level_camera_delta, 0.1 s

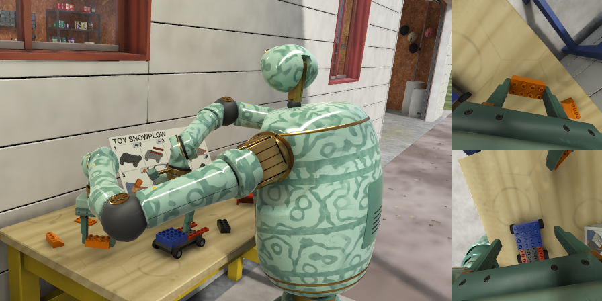R -117 495 1104, -11 99 -13, -81 -2 59, 108. L -297 536 1045, -2 100 0, -100 -2 3, 63. Base. Camera 590, 2 25 97, 100 -8 0

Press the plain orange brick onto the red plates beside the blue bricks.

R523466537501492499502 L541476520499514499487 B500500500
